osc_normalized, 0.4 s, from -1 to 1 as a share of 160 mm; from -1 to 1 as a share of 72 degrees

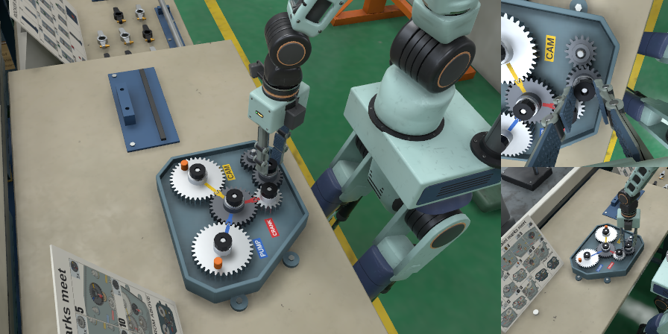R 299 -32 101, 0 0 -100, -91 -41 1, 32. Base. Camera 605 551 828, -27 -60 -75, -94 34 7

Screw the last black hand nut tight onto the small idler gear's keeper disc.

[0.000, 0.000, 0.000, 0.000, 0.000, 0.000, 0.34, 0.000, 0.000, 0.000]
